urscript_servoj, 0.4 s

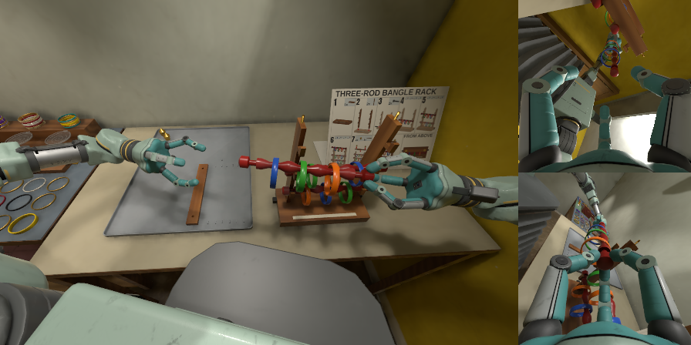R joints 101 71 -120 118 0 58 121, 379 -148 274, -4 100 5, 97 2 25, 19, tips 0 -16 146, 14 8 146, -17 10 146. L joints 93 77 -115 102 -20 82 -58, 380 246 225, -7 -100 -1, 98 -7 18, 85, tips 0 51 146, 44 -25 147, -43 -25 146. Torso joints 299. Base. Head 12 48. Camera 101 17 552, 65 14 -75, 21 -98 0
servoj([1.7637, 1.2403, -2.0953, 2.0547, -0.0056, 1.0156, 2.1182]) # right
rq_move(221) # right
set_thumb([0.000, -0.016, 0.146]) # right
set_index([0.014, 0.008, 0.146]) # right
set_middle([-0.017, 0.010, 0.146]) # right
servoj([1.6190, 1.3435, -2.0139, 1.7840, -0.3426, 1.4381, -1.0157]) # left
rq_move(102) # left
set_thumb([0.000, 0.051, 0.146]) # left
set_index([0.044, -0.025, 0.147]) # left
set_middle([-0.043, -0.025, 0.146]) # left
set_torso([0.299])
set_base([0.000, 0.000, 0.0000])
set_head([0.2099, 0.8384])

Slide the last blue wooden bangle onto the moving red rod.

servoj([1.7900, 1.2039, -2.0701, 1.7347, -0.2482, 1.5089, 2.1044]) # right
rq_move(248) # right
set_thumb([-0.003, 0.005, 0.134]) # right
set_index([-0.013, -0.006, 0.125]) # right
set_middle([0.013, -0.008, 0.125]) # right
set_middle([-0.044, -0.025, 0.146]) # left
set_base([0.000, 0.000, -0.0002])
set_head([0.2073, 0.8384])
